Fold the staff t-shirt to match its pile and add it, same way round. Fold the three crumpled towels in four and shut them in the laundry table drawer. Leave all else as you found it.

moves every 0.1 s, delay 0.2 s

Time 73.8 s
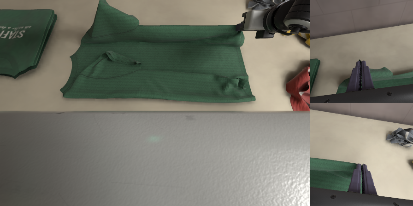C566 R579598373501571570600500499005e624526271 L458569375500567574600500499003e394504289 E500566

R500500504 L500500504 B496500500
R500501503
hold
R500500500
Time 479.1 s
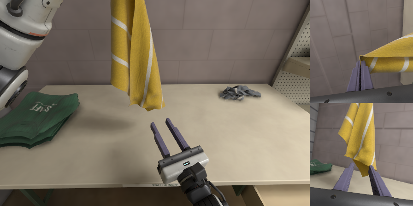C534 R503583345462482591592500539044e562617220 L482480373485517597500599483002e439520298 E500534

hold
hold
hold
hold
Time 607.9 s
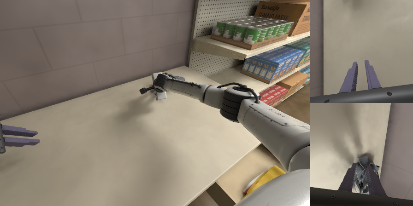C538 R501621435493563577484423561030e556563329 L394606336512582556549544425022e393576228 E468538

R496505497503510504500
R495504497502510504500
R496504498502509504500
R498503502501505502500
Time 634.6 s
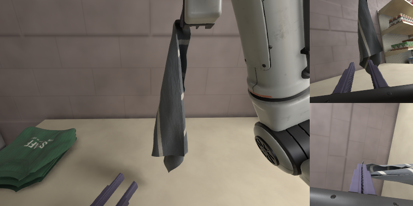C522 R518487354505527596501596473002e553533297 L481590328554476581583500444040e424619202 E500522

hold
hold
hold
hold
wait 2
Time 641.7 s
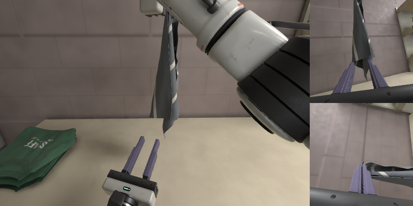C522 R515471384542508591497600493002e535511286 L496572351531469590595500468040e424618241 E500522

hold
hold
hold
hold
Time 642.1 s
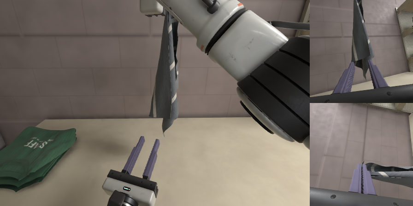C522 R515471384542508591497600493002e535511286 L496572351531469590595500468040e424618241 E500522

hold
hold
hold
hold
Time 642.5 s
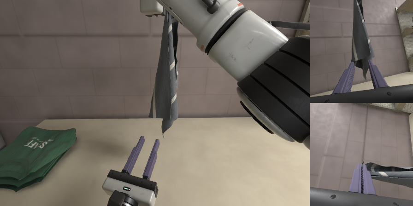C522 R515471384542508591497600493002e535511286 L496572351531469590595500468040e424618241 E500522

hold
hold
hold
hold
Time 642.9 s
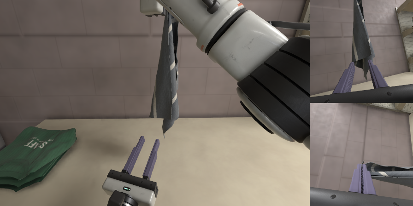C522 R515471384542508591497600493002e535511286 L496572351531469590595500468040e424618241 E500522

hold
hold
L504499503502496501493
L509499507504493503500
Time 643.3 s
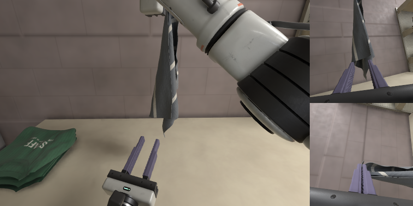C522 R515471384542508591497600493002e535511286 L496572351531469590595500468040e424618241 E500522

L512499508504492503500
L511499508504491503500
L511499507504491503500
L511499507504491503500
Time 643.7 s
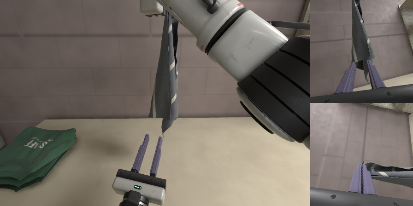C522 R515471384542508591497600493002e535510286 L500572354521465591598505479033e435619243 E500522

L511498507504491503500
L511498507504492503500
L511499508504492503500
L511499508504492503500
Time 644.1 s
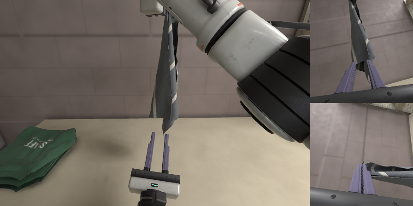C522 R515471384542508591497600493002e535511286 L505571357511459591599511493033e444618247 E500522

L511498507504491503500
L511499506504491503500
L511499507504492503500
L510498508504492503500
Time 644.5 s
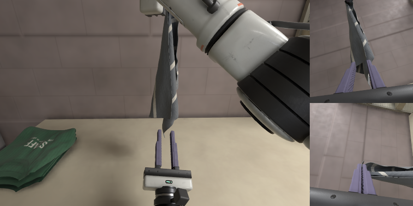C522 R515471384542508591497600493002e535511286 L510570360500453588599515508033e453614252 E500522

L506496509502495502500
L502493512
L499492514
L499492514
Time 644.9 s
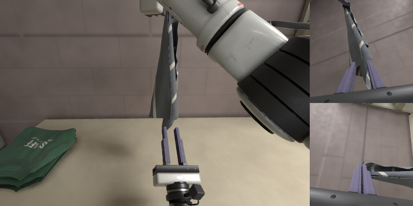C522 R515471384542508591497600493002e535511286 L513568364495450586597518516033e459610258 E500522

L499493513
L499493513
L499492514
L499492514
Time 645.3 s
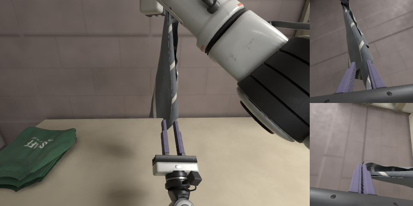C522 R515471384542508591497600493002e535511286 L513565370495450586597518516033e460608261 E500522

L500492513
L500493512
L500496508
hold
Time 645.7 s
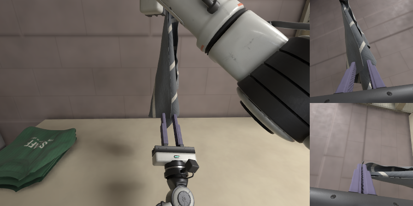C522 R515471384542508591497600493002e535511286 L512562376495450587597518516033e462604266 E500522

hold
hold
hold
hold
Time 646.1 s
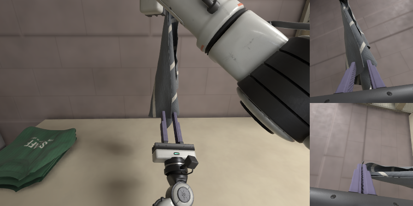C522 R515471384542508591497600493002e535511286 L512561377495450587597518516033e462603266 E500522

hold
hold
hold
hold
hold
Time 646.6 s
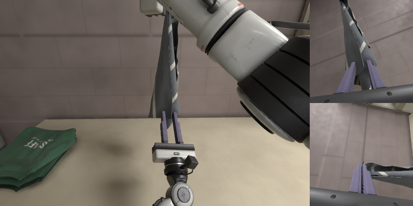C522 R515471384542508591497600493002e535511286 L512561377495450587597518516033e462603266 E500522

hold
hold
hold
L500499500501500500496
hold
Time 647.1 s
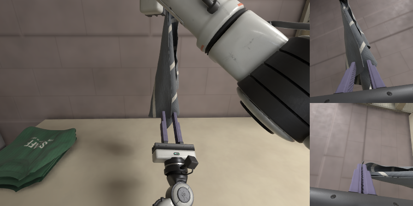C522 R515471384542508591497600493002e535511286 L512561377495450587597518516033e462603266 E500522

hold
L500500500500500500496
hold
L500500500500500500496
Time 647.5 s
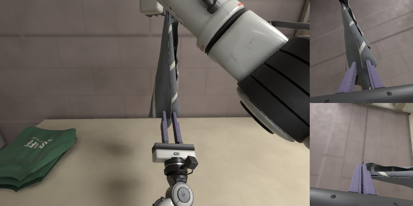C522 R515471384542508591497600493002e535511286 L512561377495450586597518516025e462603267 E500522

hold
L500500500500500500496
hold
L500500500500500500496
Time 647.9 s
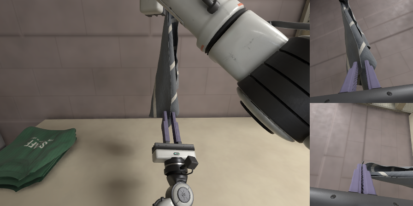C522 R515471384542508591497600493002e535511286 L512561377495450586597518516017e462603267 E500522

hold
L500500500500500500497
hold
L500500500500500500497
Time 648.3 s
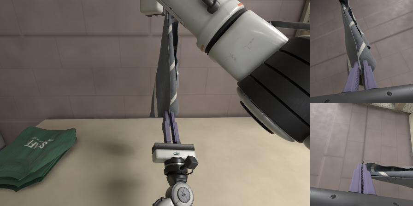C522 R515471384542508591497600493002e535511286 L512561377495450586597518516009e462603267 E500522

hold
L500500500500500500497
hold
hold
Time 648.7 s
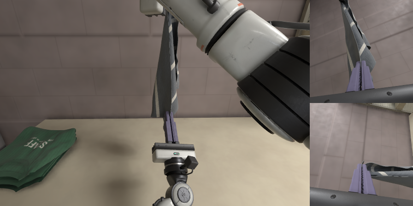C522 R515471384542508591497600493002e535511286 L512561377495450586597518516002e462603267 E500522

L500500500500500500506
hold
hold
hold
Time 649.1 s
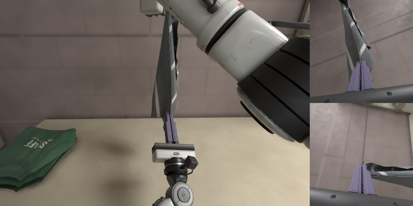C522 R515471384542508591497600493002e535511286 L512561377495450586597518516002e462603267 E500522

hold
hold
hold
hold
L500500500500500500526
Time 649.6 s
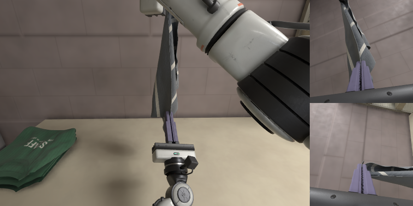C522 R515471384542508591497600493002e535511286 L512561377495450586597518516003e462603267 E500522

hold
hold
hold
hold
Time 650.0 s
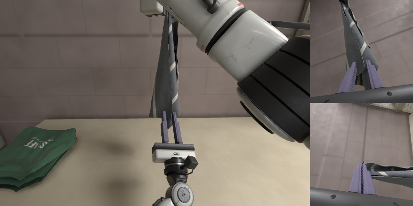C522 R515471384542508591497600493002e535511286 L512561377495450586597518516029e462603267 E500522

hold
L499501499
L498502497
L498502496
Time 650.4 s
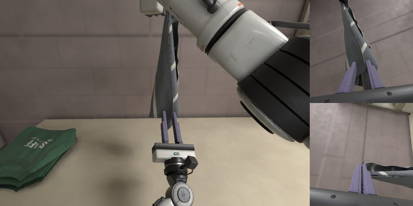C522 R515471384542508591497600493002e535511286 L512561377495450586597518516029e462603266 E500522

L497501497
L496501498
L496500500
L497500500
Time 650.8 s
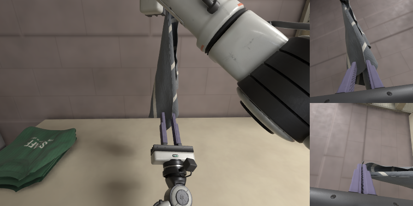C522 R515471384542508591497600493002e535511286 L511562376495450586597518516029e461604265 E500522

hold
L500500500
hold
hold
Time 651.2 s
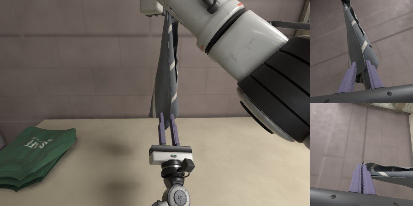C522 R515471384542508591497600493002e535511286 L510562376495450586597518516029e460605265 E500522

hold
hold
hold
L500499500
hold
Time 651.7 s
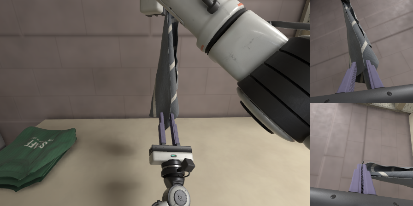C522 R515471384542508591497600493002e535511286 L510562376495450586597518516029e460605265 E500522

hold
hold
hold
hold
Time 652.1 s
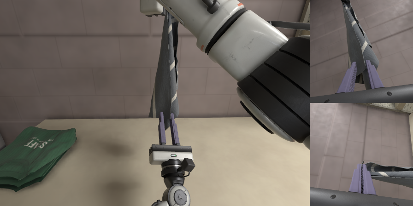C522 R515471384542508591497600493002e535511286 L510562376495450586597518516029e460605265 E500522

hold
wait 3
L499500499500500500496
L498500499
L497501499
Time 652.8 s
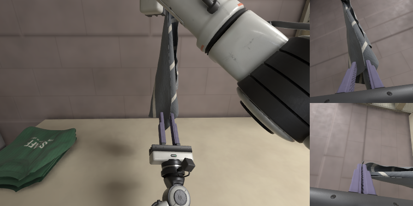C522 R515471384542508591497600493002e535511286 L510562376495449586597518516029e460605265 E500522

L497501499
L498501499500500500496
L498500500
L497500500500500500496
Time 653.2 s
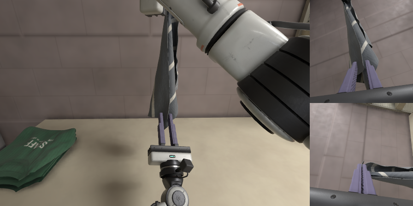C522 R515471384542508591497600493002e535511286 L509562375495450586597518516021e459606264 E500522

L497500499
L499500499500500500496
L500500500
L500500500500500500497
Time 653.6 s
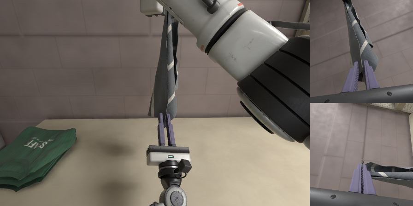C522 R515471384542508591497600493002e535511286 L508562375495450586597518516013e459606264 E500522

hold
L500500500500500500497
hold
L500500500500500500497
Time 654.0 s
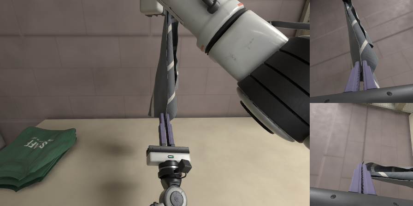C522 R515471384542508591497600493002e535511286 L508562375495450586597518516002e459606264 E500522

hold
hold
L500500500500500500506
hold
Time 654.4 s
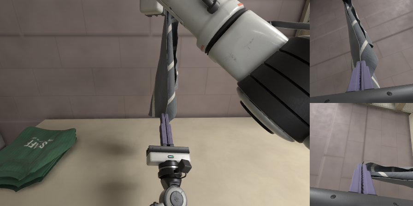C522 R515471384542508591497600493002e535511286 L508562375495450586597518516002e459606264 E500522

hold
hold
hold
hold
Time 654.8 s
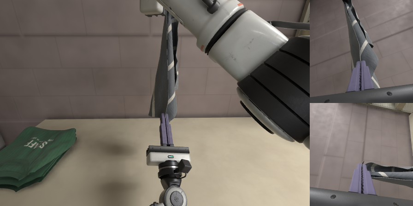C522 R515471384542508591497600493002e535511286 L508562375495450586597518516002e459606264 E500522

hold
L500500500500500500490
Le504501496
Le509502492
R501500499500499500500 L497499499501501501500
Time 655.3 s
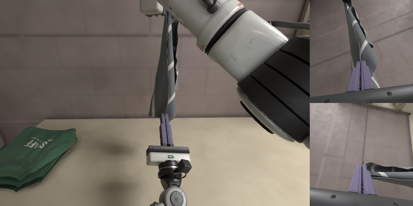C522 R515471384542508591497600493002e535511286 L508562375495450586597518516002e459607263 E500522

R505502497500497500500 L488497497503503504500
R508503495499495501500 L481495496504506506500
R509504495498494502500 L479494495505507507500
R509504494498494501500e525506508 L479493495506506508500
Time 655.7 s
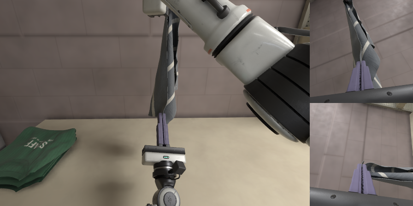C522 R517472382537509592497600492002e541513289 L503561374502447585597523512002e453610261 E500522

R509505494498494501500 L479493495505506508500
R509506494498494501500 L479492495504506508500
R509506494498494502500 L479492495503505509500
R509506494498494502500 L480492495503504509500
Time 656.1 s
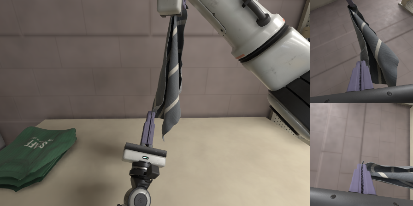C522 R521474380528512595496599489002e552517293 L494558372517442580594533504002e435611261 E500522

R509507494498494501500 L480491495503504509500
R509508494498494501500 L480491495502504510500
R508508494498494501500 L481491495501504510500
R508508494498494501500 L481491496501503510500
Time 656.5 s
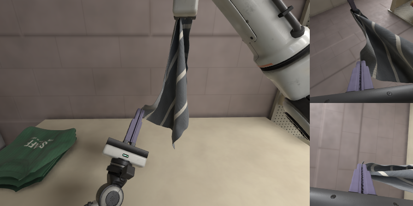C522 R525477377519515597495599485002e561522294 L485554370530443576588547500002e419609260 E500522

R508509494498494501500 L481490496501503510500
R508510495498494502500 L482491496500503510500
R508510495498494502500 L482491495499502511500
R508510494498494501500 L482490495499501511500
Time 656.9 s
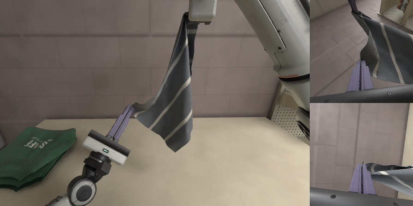C522 R528481374509518598495598482002e568527295 L477550368542448574580560496002e405603259 E500522

R507510494498494501500 L483490495499501511500
R507511494498494501500 L484491495498501511500
R507511494498494502500e517509498 L484490495497501510500
R507510494498494502500e515509498 L485490495497501510500
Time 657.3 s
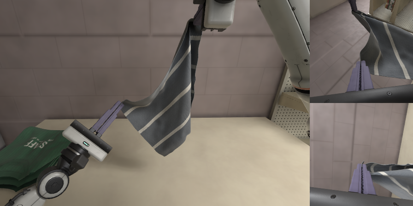C522 R531486371499521598496598479002e575533295 L469546366552458574569572494002e395598256 E500522

R507511494498494501500e513512498 L486490495497500511500e495498496
R506512495498494501500 L486490496497500511500e498499498
R506513495498494501500 L486490496496499511500e492492500
R505513494498494501500 L487490496496499511500e486485502
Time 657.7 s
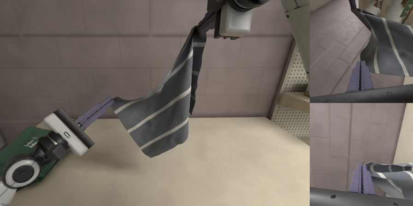C522 R534491369490524597496597476002e581538294 L462542364558470576556582489002e391597254 E500522

R505513494498494501500 L488489496495499510500
R505513494498494502500 L489489495495499510500
R505513494498494502500 L489489495495499510500
R505513494498494501500 L489490496495498510500
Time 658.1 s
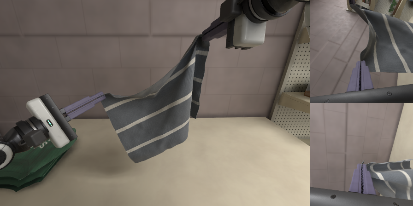C522 R537497366480526595496596473002e587544293 L457537362560485578542589484002e385590255 E500522

R504513494498494501500 L491490496495498510500
R504514494498494501500 L493489495495498510500
R504514494498494501500 L493489495495498510500
R503514494497494502500 L492489496495498510500
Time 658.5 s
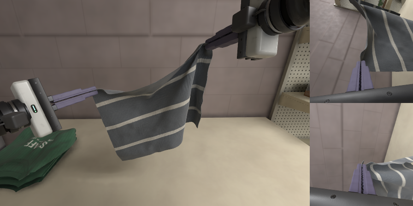C522 R539503363471528591497595470002e591550291 L453532360559500581529593478002e380580258 E500522

R503515494497494502500 L493490496495498509500
R502516495498494501500 L495489496495498509500
R502515494498494501500 L496489496495497509500
R502515494498494501500 L496489495495497509500
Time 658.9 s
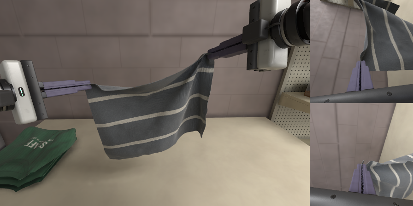C522 R540508361463530588498594467002e594555289 L450528358556513582518595473002e378572260 E500522

R502516494498493501500 L496489495495497508500
R501516494498493501500 L498489496495498508500
R501516494498494501500 L499488496495498508500
R501513495498495501500e508510492 L499490496496498507500
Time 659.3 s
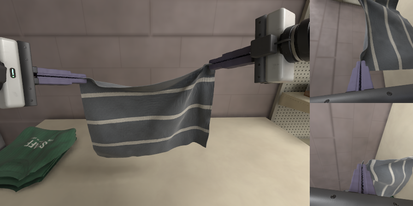C522 R540516358453532582500593464002e598563285 L448522356549528583506594465002e378561268 E500522

R500507497
R500502499 L500499499
hold
hold
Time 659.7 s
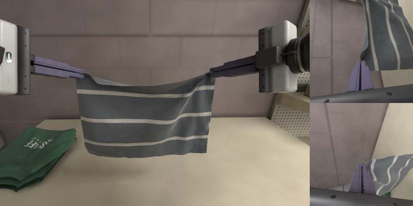C522 R541520356449533580501593463002e600566283 L448520355545534583501593462002e380556271 E500522

hold
hold
hold
hold
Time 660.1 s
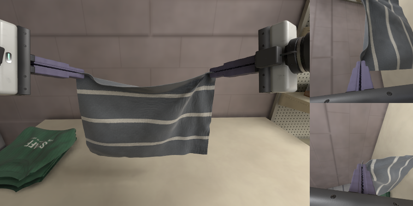C522 R541520357449533580501593463002e600566283 L448520355546533583501593462002e380556271 E500522

hold
hold
hold
hold
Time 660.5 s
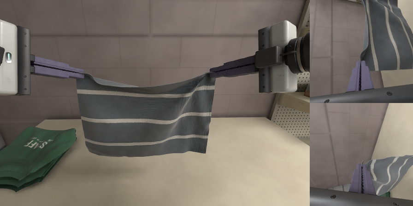C522 R541520357449533580501593463002e600566283 L448520355546533583501593462002e380556270 E500522

hold
hold
hold
hold
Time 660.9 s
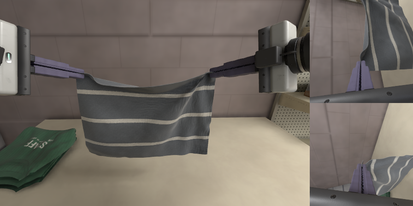C522 R541520357449533580501593463002e600566283 L448520355546533583501593462002e380556270 E500522

hold
hold
hold
hold
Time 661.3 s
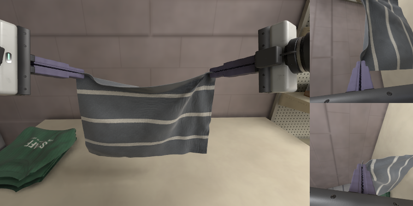C522 R541520357449533580501593463002e600566283 L448520355546533583501593462002e380556270 E500522

hold
E500505
E500525
E500550
E500568
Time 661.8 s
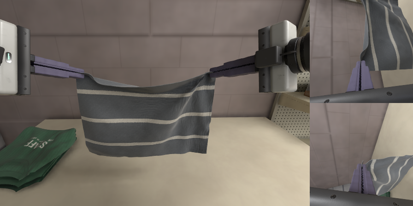C523 R541520357449533580501593463002e600566283 L448520355546533583501593462002e380556271 E500523

E500564
hold
hold
hold
